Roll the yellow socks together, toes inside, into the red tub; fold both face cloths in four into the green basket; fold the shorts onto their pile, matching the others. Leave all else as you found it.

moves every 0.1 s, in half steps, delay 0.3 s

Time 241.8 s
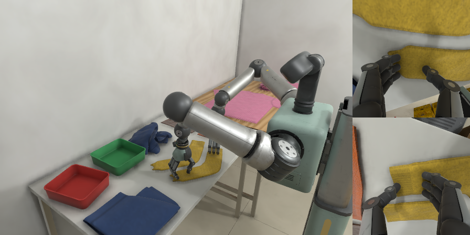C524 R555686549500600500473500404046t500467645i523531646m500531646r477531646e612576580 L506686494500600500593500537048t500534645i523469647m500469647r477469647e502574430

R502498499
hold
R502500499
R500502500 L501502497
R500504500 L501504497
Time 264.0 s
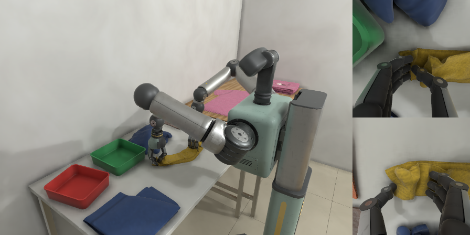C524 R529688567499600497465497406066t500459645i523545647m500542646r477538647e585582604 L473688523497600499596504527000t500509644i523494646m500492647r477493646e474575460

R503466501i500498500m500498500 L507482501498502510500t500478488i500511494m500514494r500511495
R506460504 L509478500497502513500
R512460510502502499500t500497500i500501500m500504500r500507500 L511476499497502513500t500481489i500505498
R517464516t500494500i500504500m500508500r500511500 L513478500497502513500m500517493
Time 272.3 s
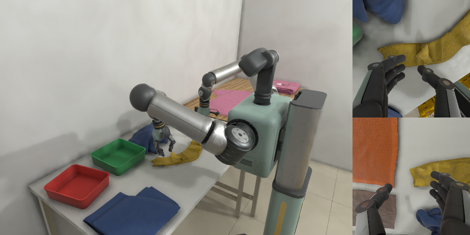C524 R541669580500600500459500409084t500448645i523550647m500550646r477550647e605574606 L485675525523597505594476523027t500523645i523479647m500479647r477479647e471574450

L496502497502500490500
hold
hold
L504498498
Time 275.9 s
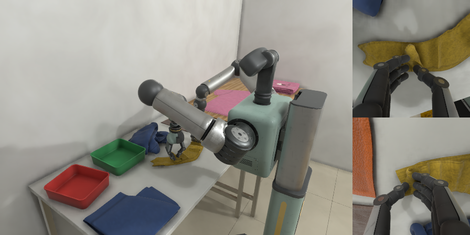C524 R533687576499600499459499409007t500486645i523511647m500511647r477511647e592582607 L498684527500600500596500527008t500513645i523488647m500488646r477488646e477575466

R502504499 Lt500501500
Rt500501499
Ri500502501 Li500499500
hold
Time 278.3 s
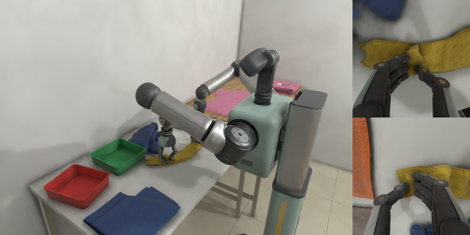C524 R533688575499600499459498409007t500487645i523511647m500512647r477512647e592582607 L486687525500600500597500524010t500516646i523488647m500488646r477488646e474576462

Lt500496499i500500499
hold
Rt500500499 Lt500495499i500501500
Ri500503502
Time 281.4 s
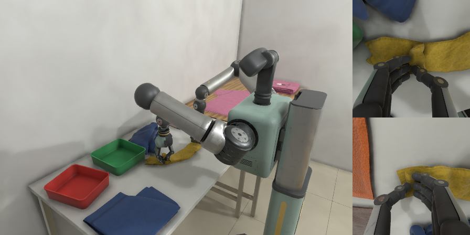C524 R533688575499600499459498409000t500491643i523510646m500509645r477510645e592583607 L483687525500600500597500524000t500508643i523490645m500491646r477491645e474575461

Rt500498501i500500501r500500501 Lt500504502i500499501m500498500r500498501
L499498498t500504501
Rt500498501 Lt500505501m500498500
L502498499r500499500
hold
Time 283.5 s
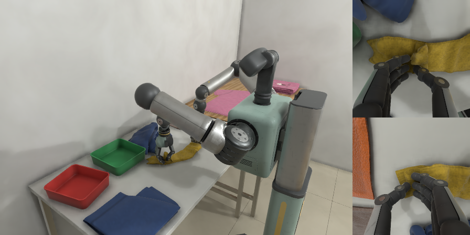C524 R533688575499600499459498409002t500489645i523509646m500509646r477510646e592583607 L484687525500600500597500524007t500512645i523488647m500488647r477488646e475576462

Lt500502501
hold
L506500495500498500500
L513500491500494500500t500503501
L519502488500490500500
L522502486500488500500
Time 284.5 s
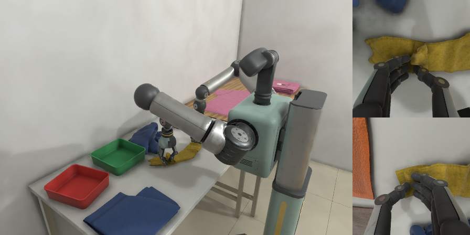C524 R533688575499600499459498409002t500489645i523509646m500509646r477510646e592583607 L489687522500600500595500533007t500513645i523488647m500488647r477488646e474576460

L526500485500488500500
L522502486500490500500
L517502489500490500500t500503502
L512502492
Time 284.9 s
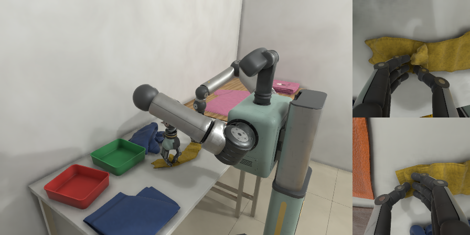C524 R533688575499600499459498409002t500489645i523509646m500509646r477510646e592583607 L494687520500600500591500541008t500513645i523488647m500488647r477488646e473576459

L506502495498496501500
hold
L503502496500500500500
Lt500502501
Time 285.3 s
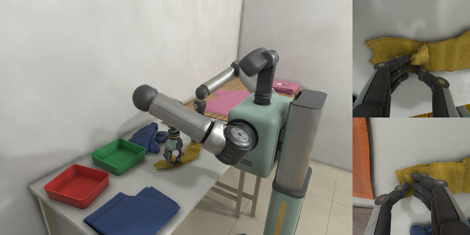C524 R533688575499600499459498409002t500489645i523509646m500509646r477510646e592583607 L497687518500600500589500546008t500514645i523488647m500488647r477488646e473576458

L501502497
hold
Lt500502500
hold
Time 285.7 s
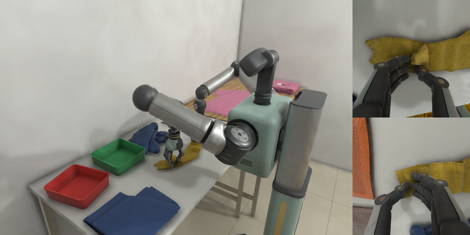C524 R533688575499600499459498409002t500489645i523509646m500509646r477510646e592583607 L497687518500600500589500546008t500514645i523488647m500488647r477488646e473576458

hold
L495476494t500505500i500497500m500497500r500497500
L484452490t500509500i500494500m500494500r500494500
L470450484499500503500t500510500i500492500m500492500r500492500
L459466476497500504500t500505500
L448476473497500504500
L449484474497500504500
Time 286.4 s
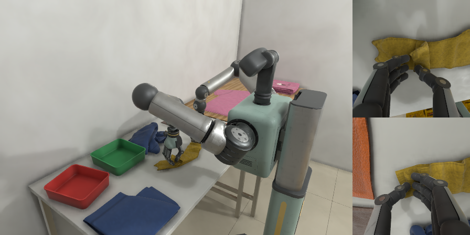C524 R533688575499600499459498409002t500489645i523509646m500509646r477510646e592583607 L495682517500600500589500547014t500517645i523486647m500486647r477486646e473573455

L470492484t500499500
L490496494
hold
hold
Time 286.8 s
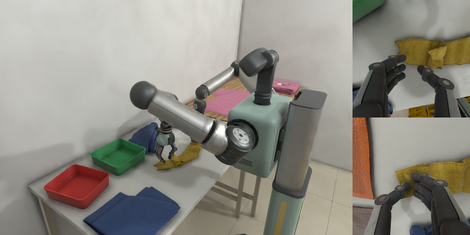C524 R533688575499600499459498409002t500489645i523508646m500509646r477510646e592583607 L485676512498600498589503546025t500523645i523480647m500480647r477480646e473570448

hold
L501500497
hold
L499508503
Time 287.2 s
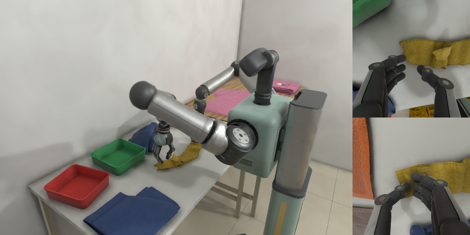C524 R533688575499600499459498409002t500489645i523508646m500509646r477510646e592583607 L483676511497600498589504546024t500522645i523480647m500480647r477480646e473570447

L493522513500502500500e499510521
L490532516500504500500
L492536515500504500500
L494538510500504500500
L496540504
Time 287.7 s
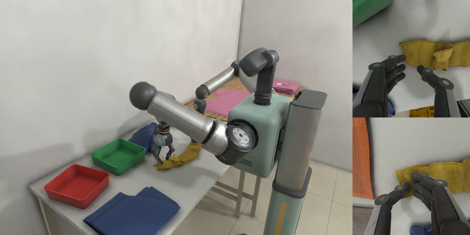C524 R533688575499600499459499409002t500489645i523508646m500509646r477510646e592583607 L482678512497600498589503546024t500522645i523480647m500480647r477480646e473571449

L498530501
L502514499503500501500
hold
Lt500501500
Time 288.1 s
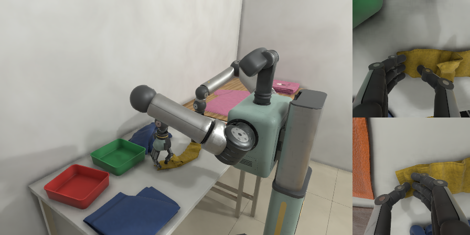C524 R533688575499600499459498409002t500489645i523508646m500509646r477510646e592582607 L481688515497600497590504543024t500522645i523480647m500480647r477480646e471577454

hold
Lt500497500i500504499m500504500r500503500
Li500506500m500505500r500505500
Lm500505500
Lt500497501i500505500m500505500r500505500
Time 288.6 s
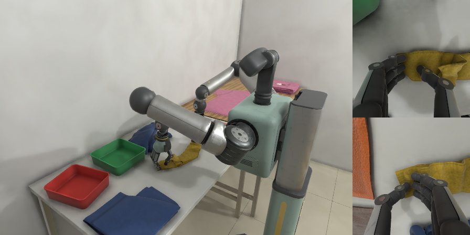C524 R533688575499600499459498409002t500489645i523508646m500509646r477510646e592583607 L481688515497600499590503543023t500521644i523480647m500480647r477480646e471577453

Lt500497501i500506500m500505500r500505500
Lt500497501i500506500m500505500r500505500
Lt500496500i500505500m500505500r500505500
Lt500496500i500506500m500505500r500505500
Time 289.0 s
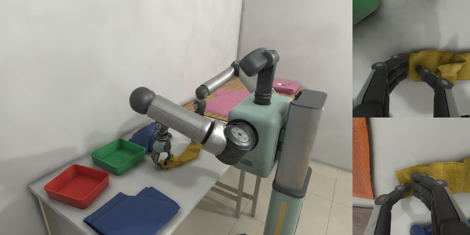C524 R533688575499600499459498409002t500489645i523508646m500509646r477510646e592583607 L481688515497600499590503543014t500517644i523486647m500486647r477485646e471577453

Lt500495500i500506500m500505500r500505500
Li500506500m500506500r500505500
Lt500496501i500506500m500506500r500505500
Lt500496500m500506499r500505500
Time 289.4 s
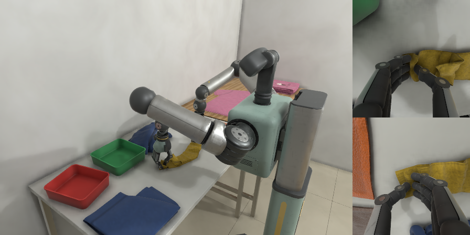C524 R533688575499600499459498409002t500489645i523508646m500509646r477510646e592583607 L481688515497600499590503543006t500514645i523491647m500490647r477490647e471577453

Lt500500499i500504499m500506499r500505500
Lt500494498i500504499m500506498r500503499
Lt500485493i500508496m500511495r500507496
Lt500476488i500512494m500515493r500510494
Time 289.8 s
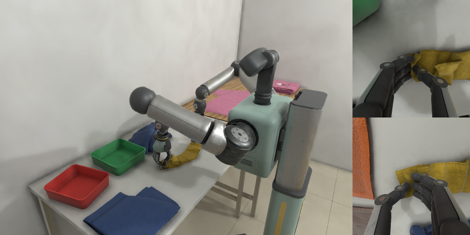C524 R533688575499600499459498409002t500489645i523508646m500509646r477510646e592582607 L481688515497600499590503543000t500511646i523497647m500494648r477496647e471577453

Lt500474485i500512493m500516492r500510494
Lt500475486i500508495r500507496
hold
Li500502499r500501500
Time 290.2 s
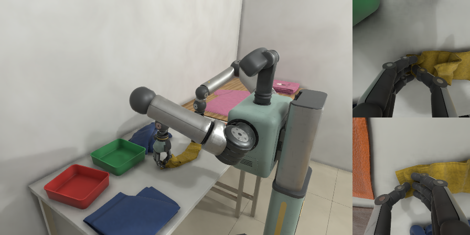C524 R533688575499600499459498409002t500489645i523508646m500509646r477510646e592583607 L481688515497600499590503543000t500510645i523506644m500493648r477503643e471577453

Lt500478487
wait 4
R502494499t500498500i500502501m500502500 L504492498497500504500
R503484501t500494500i500507501m500506500r500505500 L509478500496500506500
R504474500500500500500t500489500i500512501m500511500r500510500 L518464504494500510500r500501499
R507466501t500488500i500512500m500512500r500511500 L526456507494500514500m500521491
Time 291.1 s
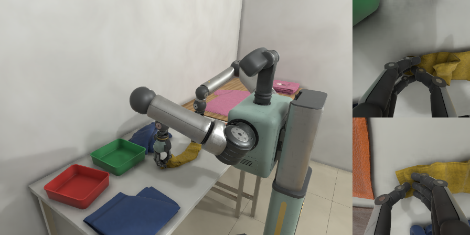C524 R533688575499600499459498409002t500489645i523508646m500509646r477510646e592583607 L481688515497600499590503543000t500507644i523510641m500491648r477508641e471577454

R509464504t500491500 L532458511493500517500
R511466508500502500500 L533464512493500517500r500501500
R513470512502504499500e519482497 L538474517492500515500
R516472514502504499500 L542482517490498516500
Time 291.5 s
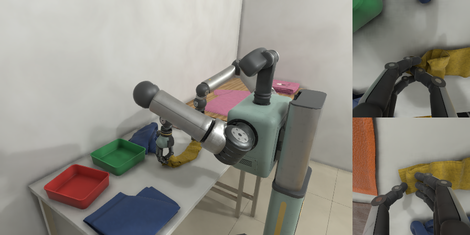C524 R534682576499600499459498409022t500480645i523519646m500519646r477519646e596580607 L485681517488599494589513543000t500505643i523511641m500490648r477508641e477570461

R520474517502504499500 L547490519491498518500e555486573
R521478519500506500500 L549500522493498517500e566484577
R521480519500506500500 L549510522492498515500e573490577
R521480519502504499500 L546518519494498514500e567506569
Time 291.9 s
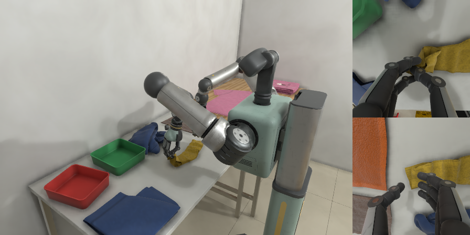C524 R537676579499600499456499410029t500476645i523522646m500522646r477522646e601576607 L493676521476596488586527542000t500505643i523511641m500490648r477508641e487565474

R520480517502504499500 L539524514495498512500e552518559
R517482512502504499500 L532526511496498509500
R512486510502504499500 L524520508496498506500
R508490507 L519516506498498505500
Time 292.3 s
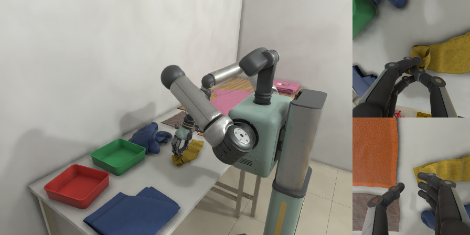C524 R541672584499600500453499412029t500476645i523522646m500522646r477522646e607576607 L502678525466592483583538542000t500505643i523511641m500490648r477509641e499564486

R505494502
hold
hold
hold
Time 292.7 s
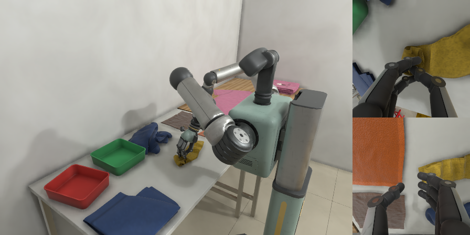C524 R544669587500600500451500413029t500476645i523522646m500522646r477522646e611576608 L508683528461590479579544542000t500505643i523511641m500490649r477509641e506569495

hold
hold
hold
L502504499501500497500
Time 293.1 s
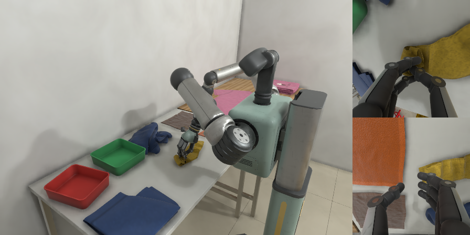C524 R544669586500600500451500413029t500476645i523522646m500522646r477522646e611576608 L508683528461590479579544542000t500505643i523511641m500490649r477509641e506569495

L502508499502500495500
L502508499504500494500
L504508498504500494500
L505508497504500494500
L504508498i500501500
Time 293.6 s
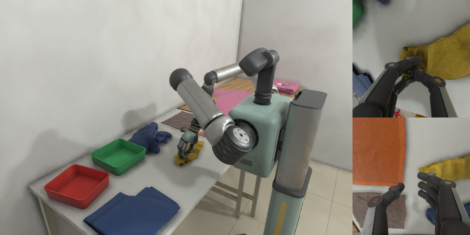C524 R544669586500600500451500413029t500476645i523522646m500522646r477522646e611576608 L508684528463591480580542542000t500505643i523511641m500490649r477509641e505570495

L502504499501500497500
hold
L501500497502500499500
hold
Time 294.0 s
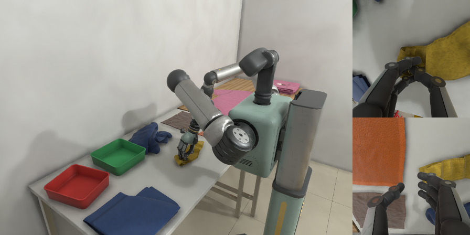C524 R544669586500600500451500413029t500476645i523522646m500522646r477522646e611576608 L509686528467593482582538543000t500505643i523511641m500490649r477509641e503571493

hold
L502500499501500497500m500521491
L504500498504500494500t500489493i500493502m500514494r500493502
L504500500506500490500t500505499i500485503m500500497r500480505
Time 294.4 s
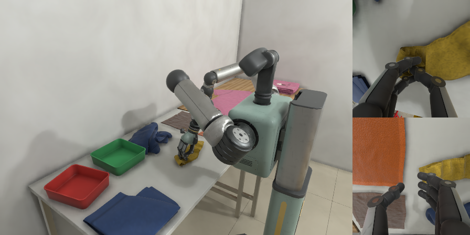C524 R544669586500600500451500413029t500476645i523522646m500522646r477522646e611576608 L509686528467593482582537543000t500505643i523511641m500490649r477509641e502571493

L504500500507500487500t500516502i500471505m500491498r500475505
L506500499507500487500t500519502i500474504m500489498r500479504
L506498499507500487500t500518502i500474503m500489499r500479502
L504498500505500488500t500509501i500481501m500492499r500490501
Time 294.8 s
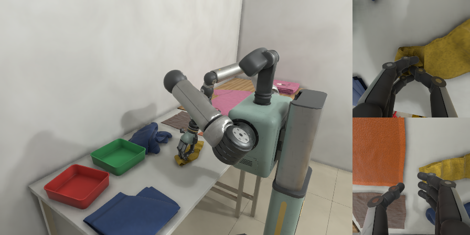C524 R544669586500600500451500413029t500476645i523522646m500522646r477522646e611576608 L510686529473595486584530545003t500508643i523499643m500488647r477495644e498570490

L504500500505500488500i500486501m500495500r500496501
L504500498504500491500t500499500m500497500
L504500498504500494500t500499500i500497500m500499500r500501500
Li500500501m500501500
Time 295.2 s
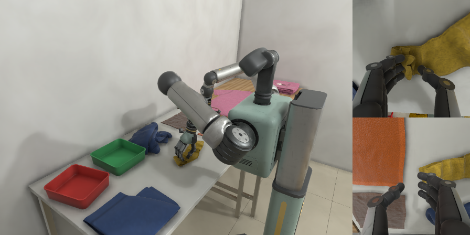C524 R544669586500600500451500413029t500476645i523522646m500522646r477522646e611576608 L511686529482598490587521546030t500523645i523473646m500476646r477478647e493571485

Li500502500
Li500504501m500503501
Li500505500
Li500506500m500503500
Li500505500m500503500
